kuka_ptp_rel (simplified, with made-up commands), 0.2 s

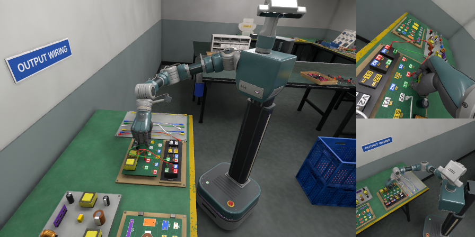R joints 63 41 -62 85 80 -58 -6, 630 -97 890, -4 13 -99, 74 67 6, 1, tips 15 35 124, 16 58 125, 6 44 75, -10 40 66, -21 39 60. Torso joints 654. Base. Camera 942 457 1425, -55 -64 -54, -78 62 5

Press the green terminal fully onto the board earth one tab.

PTP_REL {A1 -1.28, A2 -0.27, A3 -0.15, A4 -0.81, A5 -0.23, A6 1.16, A7 -0.97}
GRIP(1.3)
